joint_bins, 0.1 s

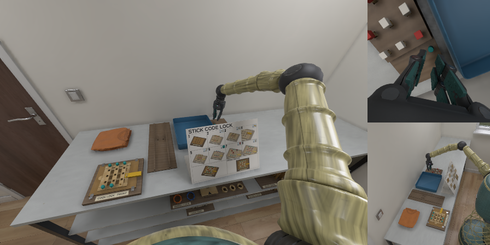R joints 119 39 26 69 -48 -62 55, 882 -519 925, -1 0 -100, 76 65 0, 22. Torso joints 638. Base. Camera 135 -25 1501, 77 -21 -60, -27 -96 0

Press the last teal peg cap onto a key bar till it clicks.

127 128 128 128 128 129 128 49 128 128 128 128
